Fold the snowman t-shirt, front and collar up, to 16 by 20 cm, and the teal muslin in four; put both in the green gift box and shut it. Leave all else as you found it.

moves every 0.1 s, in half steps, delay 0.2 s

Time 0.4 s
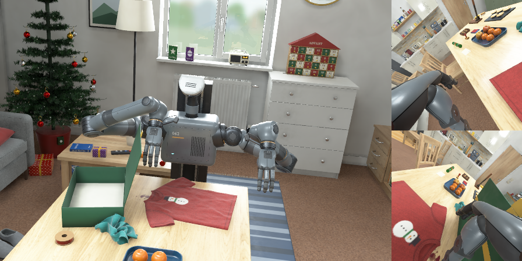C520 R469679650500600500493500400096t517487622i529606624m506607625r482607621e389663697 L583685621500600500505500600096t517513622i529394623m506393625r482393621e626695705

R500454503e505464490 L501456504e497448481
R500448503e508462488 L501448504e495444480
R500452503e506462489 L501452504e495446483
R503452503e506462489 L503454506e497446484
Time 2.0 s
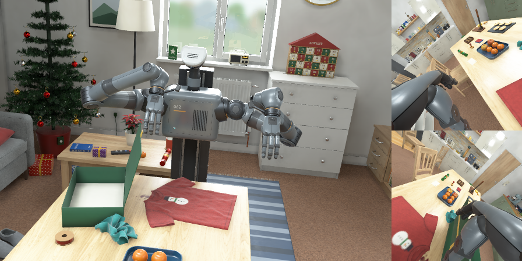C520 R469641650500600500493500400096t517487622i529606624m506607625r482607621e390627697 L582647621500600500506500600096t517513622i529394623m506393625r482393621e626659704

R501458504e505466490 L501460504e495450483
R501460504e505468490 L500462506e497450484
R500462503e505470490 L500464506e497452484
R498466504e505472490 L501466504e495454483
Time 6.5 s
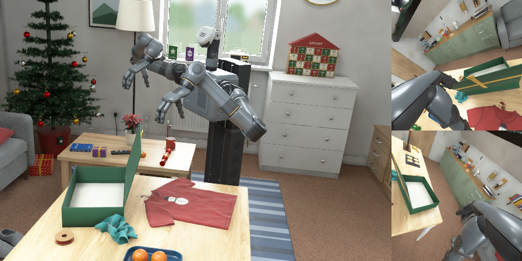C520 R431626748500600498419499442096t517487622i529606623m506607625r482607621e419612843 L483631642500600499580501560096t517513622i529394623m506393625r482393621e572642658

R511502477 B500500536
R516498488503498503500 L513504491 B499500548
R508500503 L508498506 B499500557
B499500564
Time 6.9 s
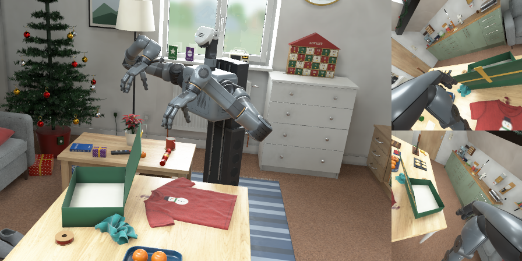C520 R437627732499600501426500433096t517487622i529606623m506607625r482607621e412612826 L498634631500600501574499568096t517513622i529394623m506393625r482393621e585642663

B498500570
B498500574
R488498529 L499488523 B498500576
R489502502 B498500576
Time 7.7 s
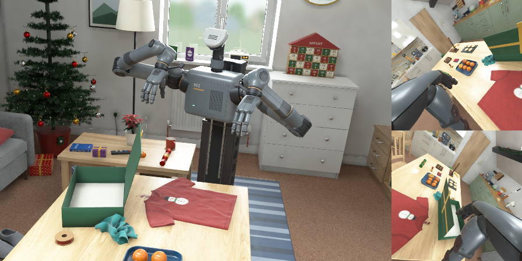C520 R468627696498600501461500408096t517487622i529606623m506607625r482607621e405611778 L566634631500600501538499592096t517513622i529394623m506393625r482393621e632641696

L488490516 B498500545
R490498507499502496500 L496498504 B498501533
R516496491 B499501521
R539494489500498503500 L535514488 B500501510
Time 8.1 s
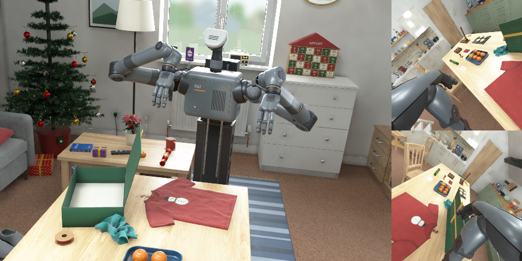C520 R474628691501600499474500404096t517487622i529606623m506607625r482607621e409611755 L582631641502600499525500597096t517513622i529394623m506393625r482393621e644643713

R533494498 L526508496
R507496507 L500498508
hold
hold
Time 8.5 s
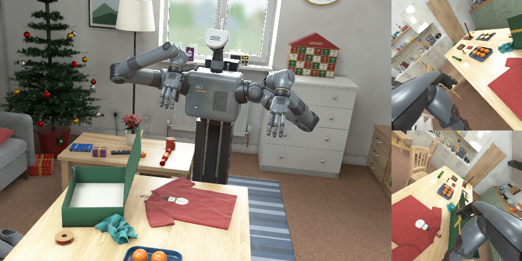C520 R483626688499600500476499403096t517487622i529606623m506607625r482607621e411610748 L590633640500600501522500598096t517513622i529394623m506393625r482393621e646643716

R501502501500500500500
hold
hold
hold
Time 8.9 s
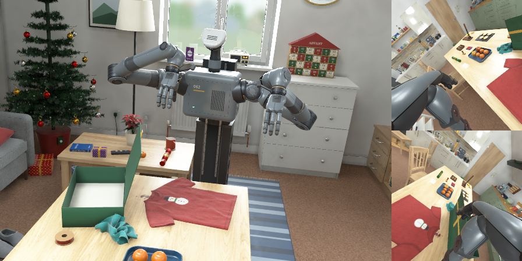C520 R481627688500600499476499403096t517487622i529606623m506607625r482607621e411610749 L588633640501600500523500597096t517513622i529394623m506393625r482393621e645643716

hold
R496504504500500500500 L500500506 B500500500
R504504502500500500500 L505502503500500500500
R513502499499500496500 L505504503
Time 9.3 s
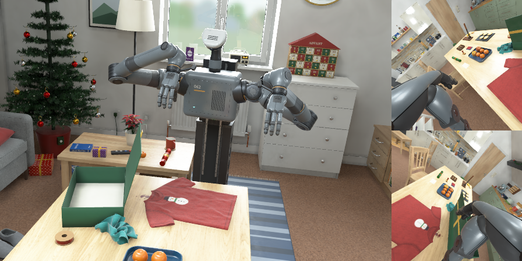C520 R480627689500600499476499403096t517487622i529606623m506607625r482607621e411611749 L588632640501600500523500597096t517513622i529394623m506393625r482393621e645643716

R519502497499502487500
R526506493500504479500e505512485
R536508486499506472500e507510483
R549508483499508463500e507518481
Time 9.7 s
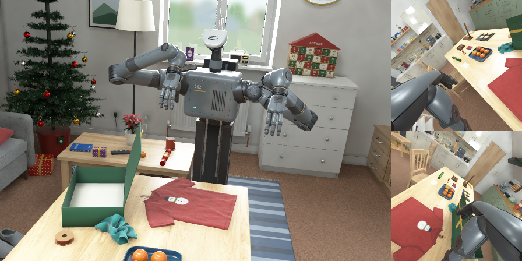C520 R485628687508600499475501403096t517487622i529606623m506607625r482607621e411611748 L588633640501600500522500597096t517513622i529394623m506393625r482393621e645643716

R562508479501510456500e508520476
R568506477503512449500e508524476
R574504477508516440500e508528476
R578500476512520433500e508526476
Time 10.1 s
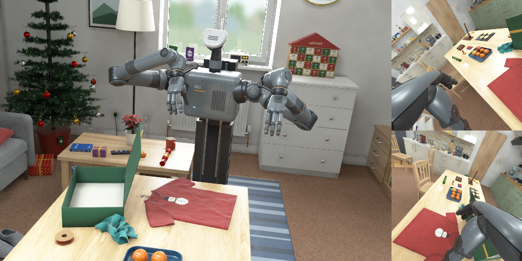C520 R499629682539592499469511405096t517487622i529606623m506607625r482607621e412614745 L588633640501600500522500597096t517513622i529394623m506393625r482393621e645643716

R581494473517524426500e511530474
R582486469522528419500e514534471
R577482466529530415500e514532471
R570476461538532410500e514538471
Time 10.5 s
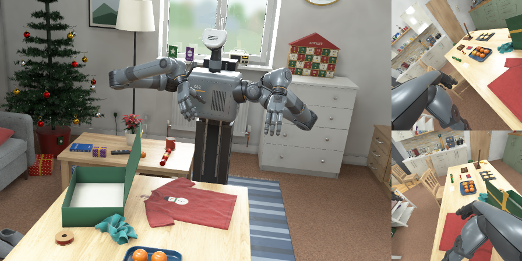C520 R517627675581559498468541415096t517487622i529606623m506607625r482607621e413618742 L588633640501600500522500597096t517513622i529394623m506393625r482393621e645643716

R559474458543534408500e517540471 Le494490484
R547472450551536404500e517542471
R534472448557536401500e519540473
R523472447564536397500e524544470
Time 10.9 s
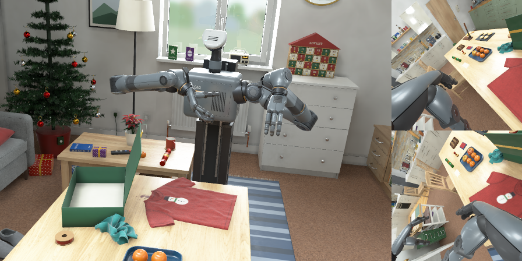C520 R531619664599496483493580441096t517487622i529606623m506607625r482607621e415623737 L588632640501600500522500597096t517513622i529394623m506393625r482393621e645643715

R511462450570532395500e524536470
R503452455573526392500e524530470
R491446457576522390500e524528470
R481446458579518387500e529538469
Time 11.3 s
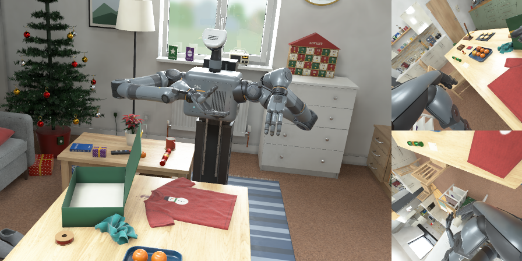C520 R532609651565446446554582482096t517487622i529606623m506607625r482607621e418625734 L588633640501600500522500597096t517513622i529394623m506393625r482393621e646643716

R470458454579516387500e526542472
R462476451576516387500e530542471
R457492452570516389500e528534472
R454510455565516393500e526526475
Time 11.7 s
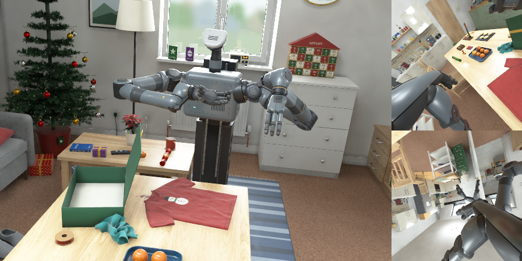C520 R523600637508459409599514503096t517487622i529606623m506607625r482607621e421626730 L588632640501600500522500597096t517513622i529394623m506393625r482393621e646643716

R456524459561518397500e526520475
R457534464556520404500e524512476
R459544469547524412500e521506479
R459548475543528419500e521504479
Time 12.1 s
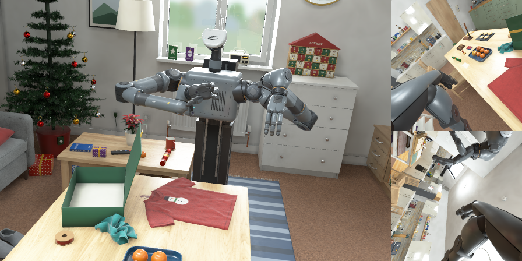C520 R512607627482511402580443479096t517487622i529606623m506607625r482607621e424628726 L588633640501600500522500597096t517513622i529394623m506393625r482393621e646643716

R463552482538528426500e520502480
R465552488531528435500e519504483
R469548495526528445500e519504483
R473546500522526453500e518502484
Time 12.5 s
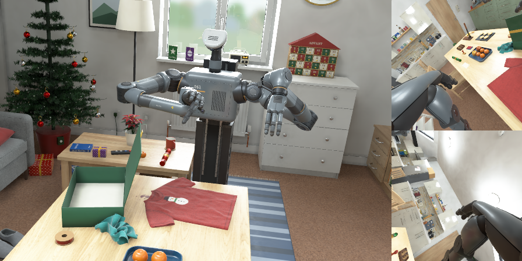C520 R503620622480549415531421447096t517487622i529606623m506607625r482607621e427628724 L588632640501600500522500597096t517513622i529394623m506393625r482393621e646643716

R477540502516524461500e514498485
R480532505513522470500e516500485
R486526505510518478500e513502488
R491518505508512485500e512500489
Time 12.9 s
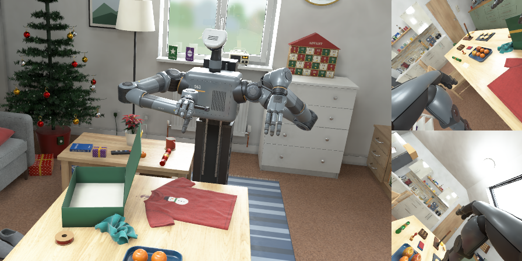C520 R497629622484566426495425434096t517487622i529606623m506607625r482607621e428627722 L588633640501600500522499597096t517513622i529394623m506393625r482393621e646643716

R494512505505508490500e510504491
hold
R501502504
hold
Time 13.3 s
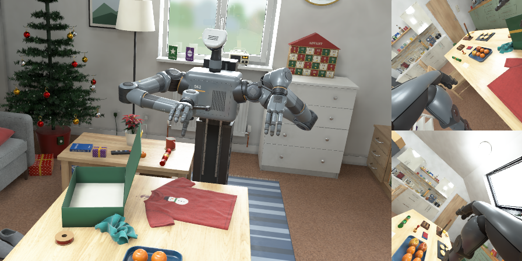C520 R496632622485570430485428432096t517487622i529606623m506607625r482607621e429627722 L588633640501600500522500597096t517513622i529394623m506393625r482393621e646643716

hold
hold
hold
R501500504
R501500507
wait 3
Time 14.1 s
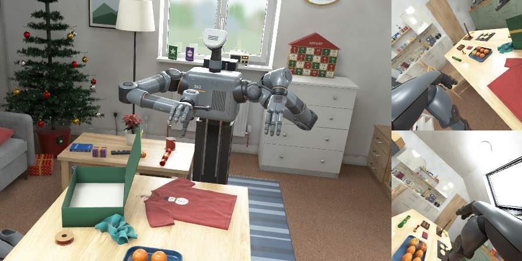C520 R496632623485570430485428432096t517487622i529606623m506607625r482607621e428627722 L588633640501600500522500597096t517513622i529394623m506393625r482393621e646643716

Re512518492
R503500503e520554493
Re530584495
Re536590498
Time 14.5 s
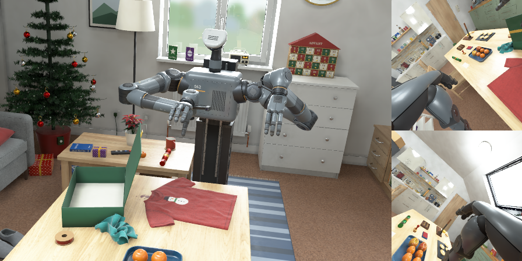C520 R496632623485570430485428432096t517487622i529606623m506607625r482607621e430632722 L588632640501600500522500597096t517513622i529394623m506393625r482393621e646643716

Re544590501
Re552588502
Re561584505
Re568576507
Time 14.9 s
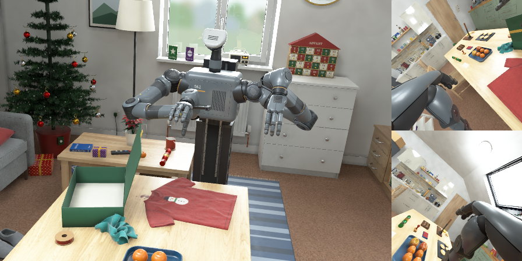C520 R496632623485570430485429432096t517487622i529606623m506607625r482607621e438652723 L588633640501600500522500597096t517513622i529394623m506393625r482393621e646643716

R500500503e575570508
Re579564510
Re584556510
R501502504e577540509
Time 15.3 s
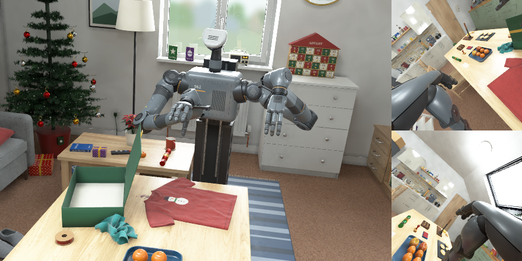C520 R496632623485570430485429432096t517487622i529606623m506607625r482607621e453669726 L588633640501600500522500597096t517513622i529394623m506393625r482393621e646643716

Re545516503
hold
hold
hold
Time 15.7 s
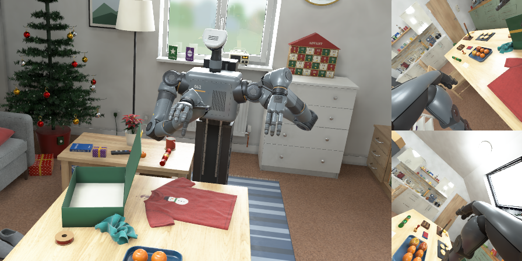C520 R496632623485570430485428432096t517487622i529606623m506607625r482607621e463675729 L589633640501600500522500597096t517513622i529394623m506393625r482393621e646643716

hold
R498512504504500499500t500501500i500499500m500499500r500499500e485486489 L494514500t500499500i500501500m500501500r500501500
R494524508510500499500t500502501i500498501m500498500r500498500e472484490 L488526495t500498501i500502501m500502500r500502500
R490530509514500498500t500505501i500497501m500498500e479488495 L481532493t500495501i500503501r500502500
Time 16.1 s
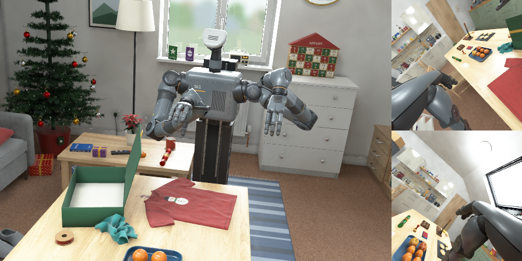C520 R496633623485571431485429431096t517488622i529606624m506607625r482607621e462675729 L588634640501600500522500597096t517512622i529394624m506393625r482393621e645643716

R488536511516500497500t500502501m500497500r500497500 L478536490t500498501m500503500r500503500
R488540511516500497500 L477542489
R489542512519500497500t500501500i500498500m500498500r500498500 L478546487t500499500i500502500m500502500r500502500
R487544512519500497500m500497500r500498500 L475548484499498501500m500503500r500502500
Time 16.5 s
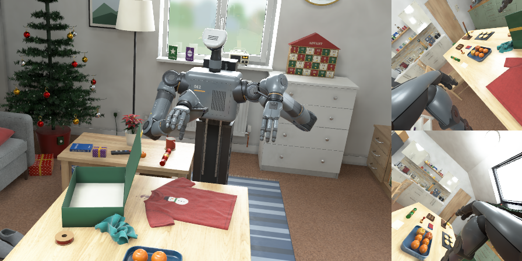C520 R493641625487578439483438423096t517490623i529603625m506604625r482603621e459675730 L583641636501600500522499597096t517509623i529397625m506396625r482397621e645645715

R484550512520500495500t500503501i500497500r500498500 L473550484t500497501i500503500r500503500
R484552512523500496500t500505501m500499500r500497500 L471550483t500495501m500501500r500503500
R485552513523500496500t500509501i500496501m500499500r500496500 L471552483500500503500t500490502i500504501m500502500r500504500
R485552513521500497500t500502500i500499500 L471554483t500498500i500501500m500501500
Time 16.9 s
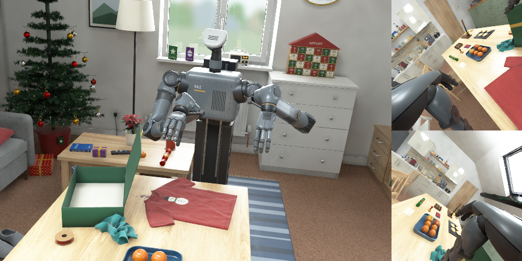C520 R490652627490587453482451414090t517493624i528599625m506601624r483601621e459678733 L577652632501600500521500598090t517506624i528401625m506399624r483400621e643647714

R484552512521500497500t500505501i500496501m500497500r500496500 L471554483t500496501i500504501m500503500r500504500
R484552512523500496500t499499499i500499499r500498500e495494494 L471552483t500503499i500501500r500502500
R484550512520500495500t500502499i500497499m500495500r500497500 L471550483t500499500m500501500r500503500
R485546511519500497500t500499499i500500499m500499500 L473548484t500490501i500505501m500503501
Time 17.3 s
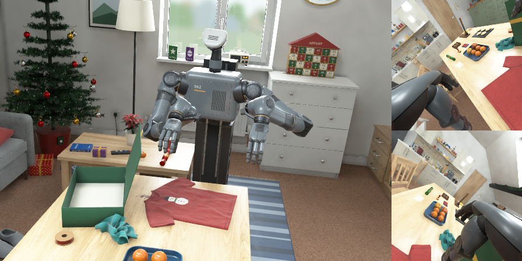C520 R486665630493595470480469407081t517499624i528596625m506599624r483596621e459679735 L569665626500600500521500598082t517502624i528404625m506402624r483404621e639651711

R488544511519500497500t500506501i500496501m500496500r500497500 L477544486t500499499i500502499m500505500r500503500
R489542512519500497500t500501500i500497500 L478542487499498501500t500500499i500502499
R488538511516500497500t500503500i500497500m500499500r500497500 L481538488t500502499i500501499m500504500r500503500
R491532508513500496500t500508500i500495500m500499500 L482532489t500498500m500502500
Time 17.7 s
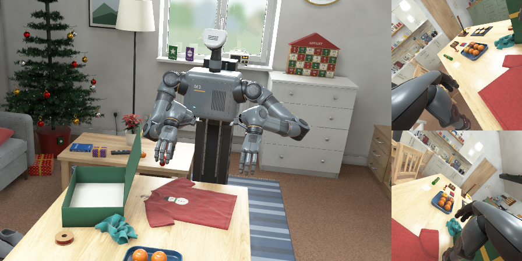C520 R483674632496598482480482404075t517502624i528593625m506595624r483594621e458680737 L564674623500600500521500598075t517498624i528407625m506406625r483407621e635655709

R493528507511500498500t499500500i500499500 L485528492t500490501i500506501m500503500
R495516507t500506500i500496500m500496500 L492518497t500499500i500502500m500501500
Rt500496499i500502500m500497500 Lt500495500i500504500m500502500
Lt500504499i500498500m500500499
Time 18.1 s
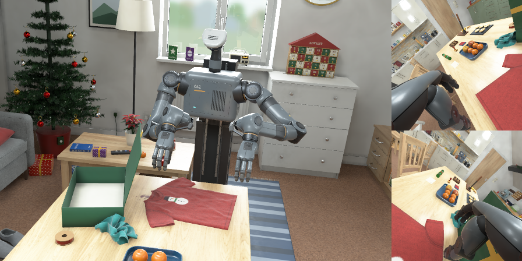C520 R481679633498599490479490403068t517507624i527589625m506593624r483592621e458681737 L560680620500600500521500598068t517494624i527411625m506409625r483409621e632658707

Li500498500m500499500
Rt500498500 Lm500499500
R501502501 Lt500502500
L503502506
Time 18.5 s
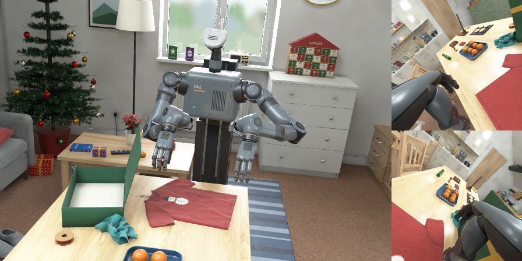C520 R481679633498599490479489403073t517502623i528591625m506592624r483592621e458681737 L561679620500600500521500598071t517497624i528409625m506408624r483409621e632658707

L504502507
hold
hold
hold
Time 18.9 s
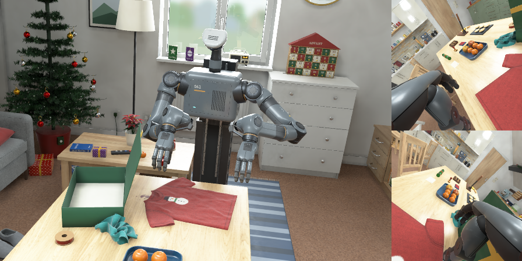C520 R481679633497599490479489403073t517502623i528591625m506592624r483592621e458681737 L561680621500600500521500598072t517498624i528409625m506408624r483409621e632658708

R494514503503500500500t500503500r500498500 L496514501r500502500
R487526504504500499500t500508500i500497500m500498500r500495500 L489526499t500494500i500503500m500502500r500505500
R483534505504500499500t500505500i500495500m500495500 L485534498t500499500i500501500r500502500
R481538503506500500500t500505500m500495500r500495500 L483538496t500496500i500504500m500505500r500505500
R481544503507500499500i500495500m500495500r500496500 L482544498t500496500i500504500m500505500r500504500
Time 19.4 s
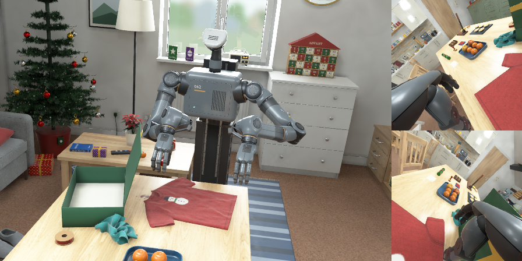C520 R480683633498600492479492403067t517507623i527590625m506591624r484588621e458681739 L559683620500600500521500598069t517495624i527410625m506409624r484412621e630660708

R481548503506500497500t500504500i500498500m500499500r500495500 L482546498t500496500m500505500r500505500
R481552503504500499500t501514499i499493500m500497500r500496500 L482550498t500496500i500504500m500505500r500505500
R483552505504500499500t500504500i500496500m500495500r500496500 L483554499t500496500i500504500m500505500r500505500
R484554503504500499500t500501500i500495500r500497500 L485556498i500504500m500505500
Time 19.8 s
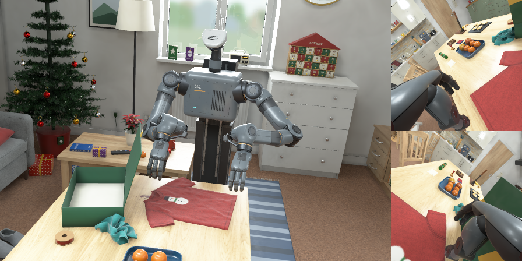C520 R475694633499600497479497402055t517513623i527584625m506586624r484582621e457683742 L554694619500600500521500598059t517491624i527415625m506415624r484417621e627664707

R486556502503500500500t499498501i500497500m500495500r500497500 L487554498t500496500i500505500m500505500r500503500
R488556505t500505500i500497500m500499500 L490556501t500496500m500503500
R490554504t500510499i500496500m500499500 L493556501
R491554505500500500500t500501500i500499500m500499500 L493552501t500489498i500506499m500504499e471510486
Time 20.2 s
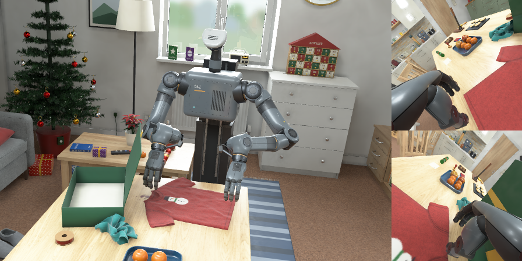C520 R472705633499600500479500402048t517515624i526579625m506580625r485579621e456685745 L551705618500600500521500598050t517487624i527420625m506421625r485421621e623668708

R493550504t500496500m500498500 L494548500t499500500i500501500m500501500
R496548504i500501500 L496546501t500501500
R497544503 L497544503501500501500
R498538504e500490482 L500538503m500499500
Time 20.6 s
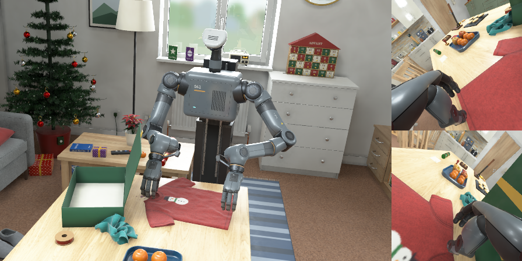C520 R470716633499600500479500402044t517518623i526577625m506579625r485579621e456686748 L550716617500600500521500598042t517482623i526423625m506423624r485422621e621671709

R498530504 L500532503499500501500
R498518504 L501520504
hold
hold
